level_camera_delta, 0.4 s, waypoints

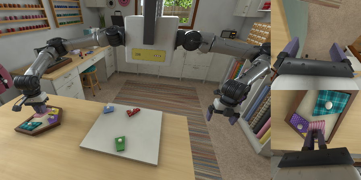R -516 478 542, 0 100 0, -100 0 -6, 14. L 423 460 463, 0 100 0, 97 0 -25, 94. Base. Camera 1398, 0 54 84, 100 -1 0

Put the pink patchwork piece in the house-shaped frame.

R497512500500500500495 L500500500 B500500500
